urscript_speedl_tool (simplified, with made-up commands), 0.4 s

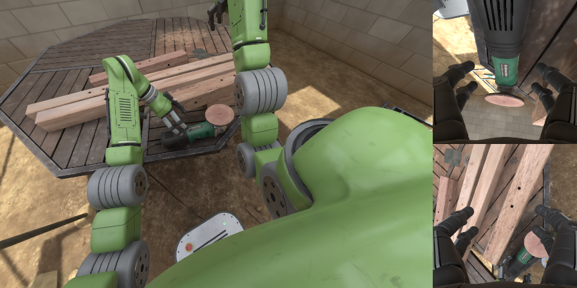R 40 220 598, -1 89 45, 76 30 -58, 92, tips 18 -55 147, 18 54 146, -18 54 146, -18 -54 147. L -137 456 402, 50 86 4, -29 12 95, 92, tips 18 55 147, 18 -54 146, -18 -54 146, -18 54 146. Camera 570, 0 84 54, 100 0 0

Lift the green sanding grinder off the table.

right: speedl(in_tool([0.000, 0.000, 0.000, 0.00, 0.00, 0.00]), a=5)
right: rq_move(73)
right: set_thumb([0.000, 0.000, 0.000])
right: set_index([0.000, 0.002, 0.000])
right: set_middle([0.000, -0.003, 0.000])
right: set_ring([0.000, 0.001, 0.000])
left: speedl(in_tool([0.012, 0.002, 0.135, 0.00, 0.00, 0.00]), a=5)
left: rq_move(74)
left: set_thumb([0.000, 0.000, 0.000])
left: set_index([0.000, 0.004, 0.000])
left: set_middle([0.000, -0.002, 0.000])
left: set_ring([0.000, -0.001, 0.000])
